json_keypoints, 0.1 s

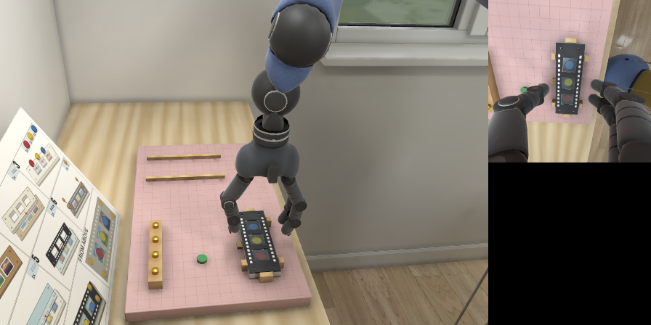R 683 -5 952, 1 0 -100, -97 -24 -1, 76, tips 0 -50 181, 15 48 182, -15 48 182. Camera 690 642 1502, 4 -84 -55, -99 -9 6
{"arm": {"points": [682.2, -6.0, 1072.2, 729.4, 6.1, 952.5, 636.6, -17.0, 951.9], "thumb": [0.0, -50.0, 181.3], "index": [15.2, 48.3, 182.4], "middle": [-15.2, 48.0, 182.2]}}

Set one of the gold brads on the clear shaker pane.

{"arm": {"points": [682.4, -5.9, 1072.0, 766.6, 15.3, 952.6, 599.8, -26.1, 951.4], "thumb": [0.0, -89.0, 177.8], "index": [15.2, 87.1, 179.2], "middle": [-15.2, 86.9, 179.0]}}
